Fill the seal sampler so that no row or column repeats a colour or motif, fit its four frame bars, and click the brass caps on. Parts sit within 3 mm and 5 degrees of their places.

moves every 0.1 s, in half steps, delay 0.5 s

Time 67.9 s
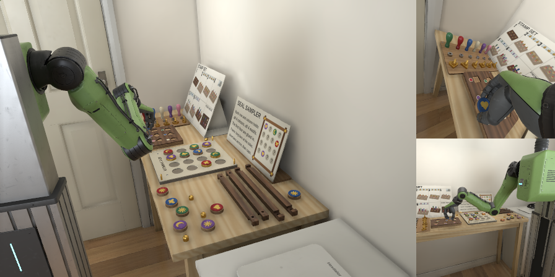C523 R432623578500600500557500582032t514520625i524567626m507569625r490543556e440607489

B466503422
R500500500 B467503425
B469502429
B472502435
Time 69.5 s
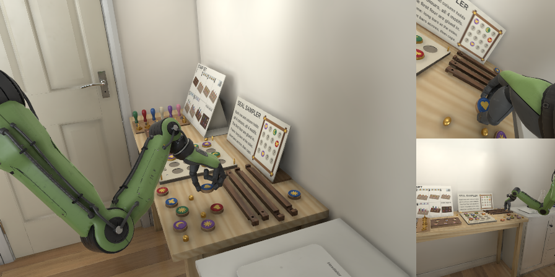C523 R497623451500600500598500521032t514520625i524567626m506568625r490543556e444607385

hold
hold
hold
R502500518500492500500 B500500500
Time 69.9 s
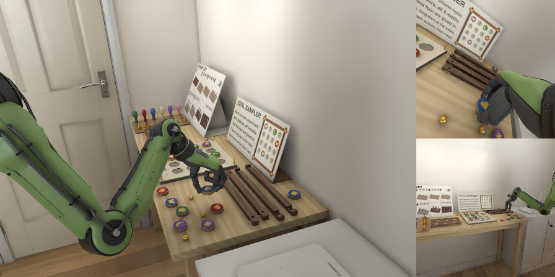C523 R497623451500600500598500520032t514520625i524567626m506568625r490543556e444607385

R506500540500484500500
R511500565500478500500
R513500585500472500500
R513502595500470500500
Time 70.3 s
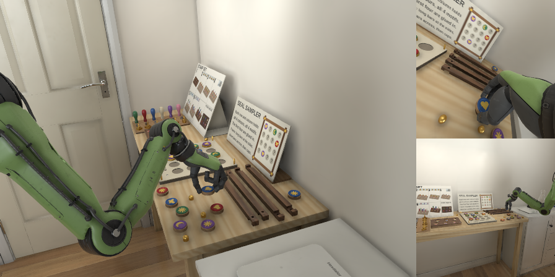C523 R497624450500600500598500520032t514520625i524567626m506568625r490543556e444607385

R514502599500470500500
R517500601502472500500
R517500601502474500500
R515500601502474500500
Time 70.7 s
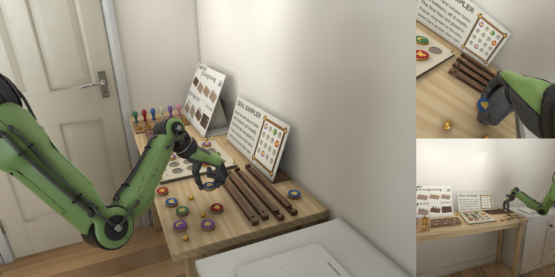C523 R499624461500600500594500533032t514520625i524567626m506568625r490543556e443607397

R515500601502476498500
R516500597502478498500
R514500589500482500500
R512500577500486500500
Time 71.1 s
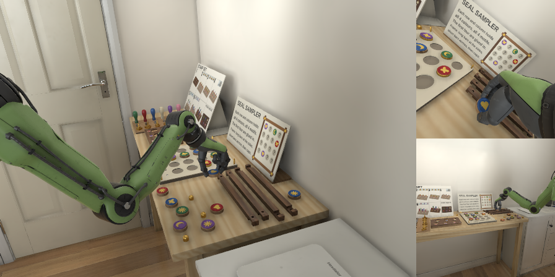C523 R502624483499600500585501553032t514520625i524567626m506568625r490543556e443602415

R510500567502488500500
R507500552502490498500
R505502534502494498500
R504512518
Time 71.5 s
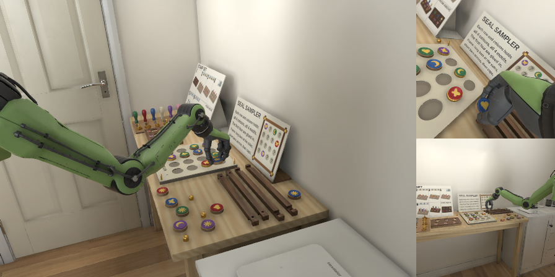C523 R505624504500600499574501567032t514520625i524567626m506568625r490543556e445590432

R501520506
R500520500500500500500
R500516498
R500510500
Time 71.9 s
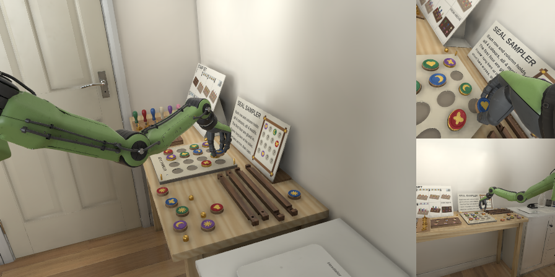C523 R507624517500600499568500573032t514520625i524567626m506568625r490543556e447580441

hold
hold
R500500500
hold
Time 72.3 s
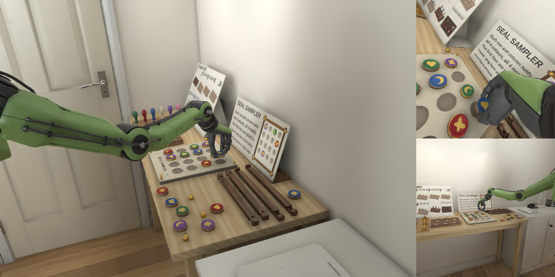C523 R507628519500600500568500574032t514520625i524567626m506568625r490543556e448579442

hold
R500506502t501516497i499490497m500494498
R501514504
R499516504
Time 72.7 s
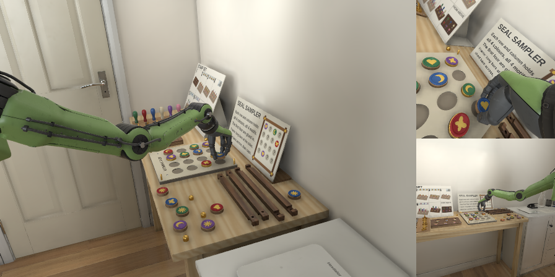C523 R507629519500600500568500574032t514520625i524567626m506568625r490543556e448579442

R500514502
R500510500
R500508500
R500506500
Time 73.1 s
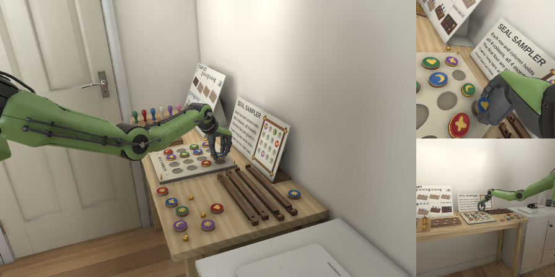C523 R507630519500600500568500574032t514520625i524566626m506568625r490543556e448579442

hold
hold
hold
R500500500500500500500t502512498i499493498m500496499
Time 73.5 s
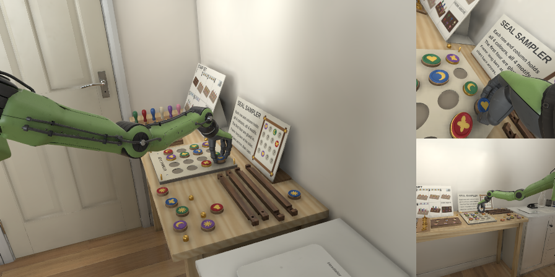C523 R507633519500600500568500574032t513520625i524566626m506568625r490543556e448578442

Rt501504500i500498500m500499500
Rt500499500i500501500m500501500
Rt500498500i500502500m500502500
Rt500497500i500503500m500503500
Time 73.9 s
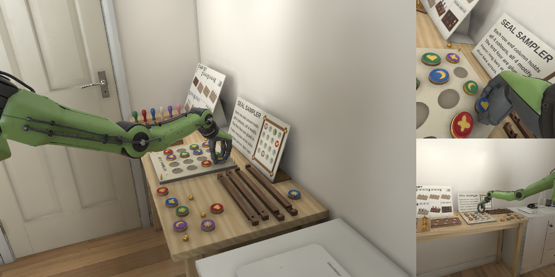C523 R507634519500600500568500574032t513520625i524566626m506568625r490543556e448578442

Rt500496500i500504500m500504500
Rt501496500i500509500m500506500r500498504
Rt501499500i499508500m500505500r500499505
Rr500499505
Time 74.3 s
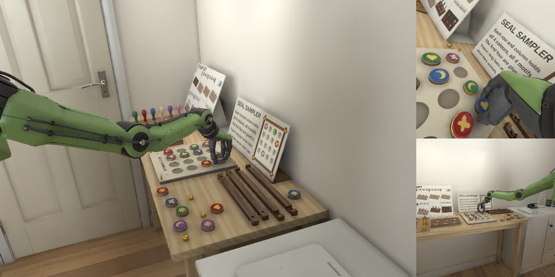C523 R507634519500600500568500574035t513518625i525567626m506569625r490543556e448578443

Rr500499505
R500498500t501501499m500501500r500499505
R500482498r500499504
R501464494500502500500t501501500
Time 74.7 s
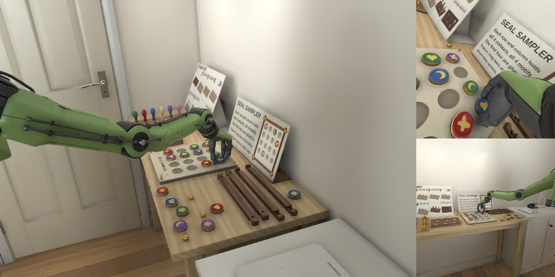C523 R507634519500600500568500574045t514514625i525574626m506575625r490542558e448578443

R503458477500506500500
R508464458500510500500
R513478434500516500500
R515490415500522500500
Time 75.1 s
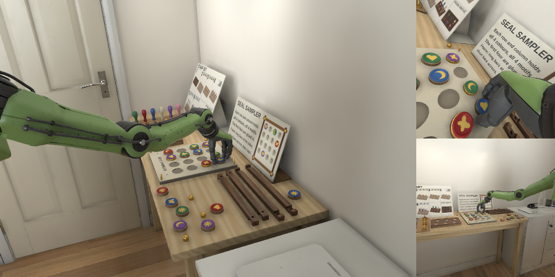C523 R507633519500600500568500574047t514516624i524578626m506577625r490541565e448578442

R518498407500526500500
R519498402498528500500
R513500401498528500500
R506500401500528500500
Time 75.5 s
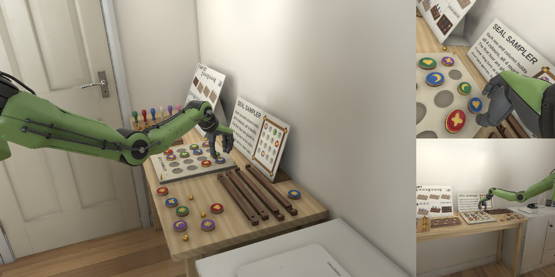C523 R509625513500600501572500570046t515516625i524578626m506578625r490540566e448586435

R496502399498530500500
R484500401498528502500
R474500403498528500500
R470500404498528500500
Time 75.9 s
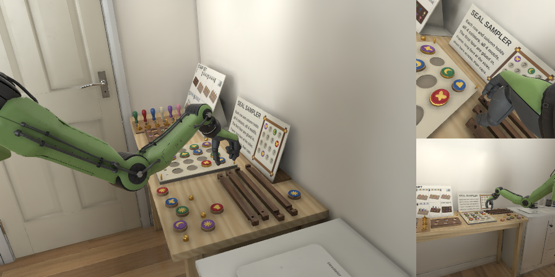C523 R513624492500600501584500554046t515516625i524578626m506578625r490540566e449596420

R469502408498528500500
R470502414500528500500
R475502430500526500500
R483502448498520502500
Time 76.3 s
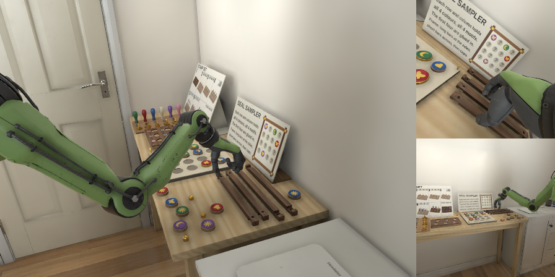C523 R511624470500600501594500535046t515516625i524578626m506578625r490540566e448603402

R491508475
R498514492
R500512500500498500500
R500510500
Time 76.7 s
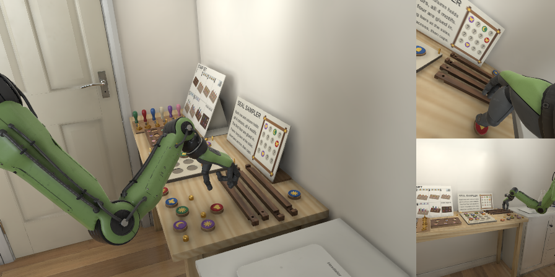C523 R504624451501600501599499515046t515516625i524578626m506578625r490540566e447605385

hold
R500504500
hold
hold
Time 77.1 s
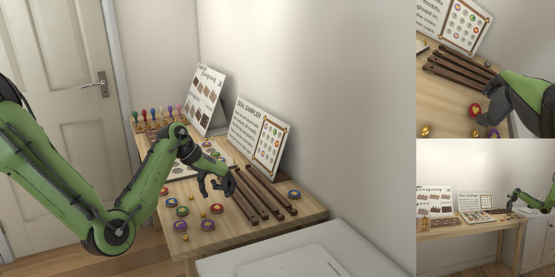C523 R503626446500600500600500508046t515516625i524578626m506578625r490540566e446605382

hold
R498522502500494500500t500498500i500502500m500502500
R498542502498490500500
R498548500500490500500
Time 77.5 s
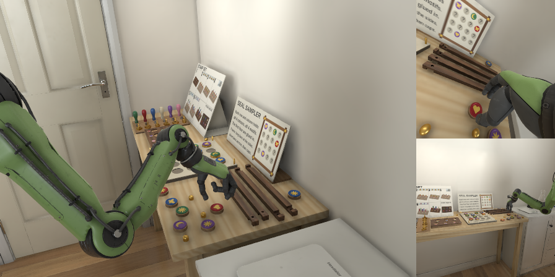C523 R503627446500600500600500509046t515516625i524578626m506578625r490540566e446606381

R500542500500492500500
R500524500
R498508500
hold
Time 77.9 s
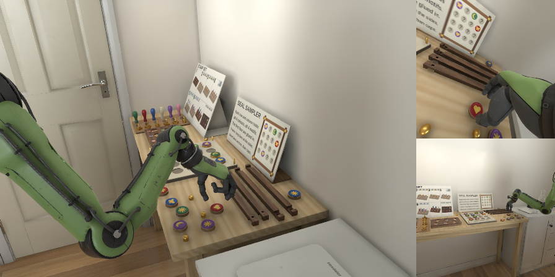C523 R502631446500600500599500512048t515516625i524579626m506578625r490540566e444607381

Ri500500499
Rt500505500i500495500m500496500
Ri500495500m500495500
Ri500495500
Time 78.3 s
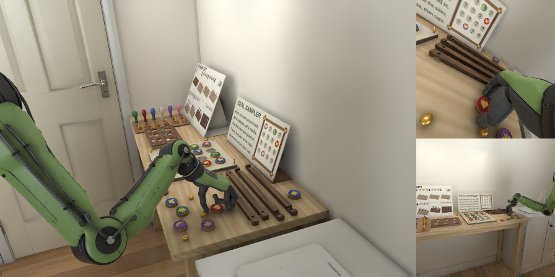C523 R503637446500600500599500516050t515515625i523580626m506579625r490540566e442608379

R500502500500500500500t500505500i500494500m500495500
Rt500505500i500494500m500495500
Ri500495500m500495500
Rt500506500i500494500m500495500
